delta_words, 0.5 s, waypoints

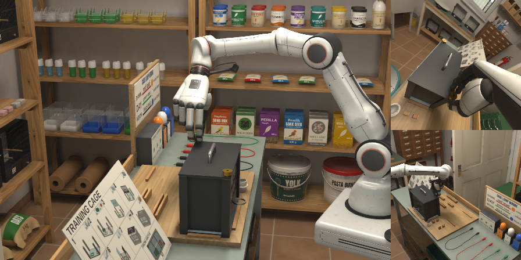R 7 643 1833, -2 100 1, -29 0 -96, 27, tips 21 42 177, 33 91 178, 9 90 178, -14 57 93, -30 56 84. Base. Camera 889, 0 32 95, 100 1 0

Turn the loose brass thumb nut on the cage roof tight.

R down 2 ccw 16 tipright 1 close 26t503536488i498482495m499481494r500500496l501501496 B500500500
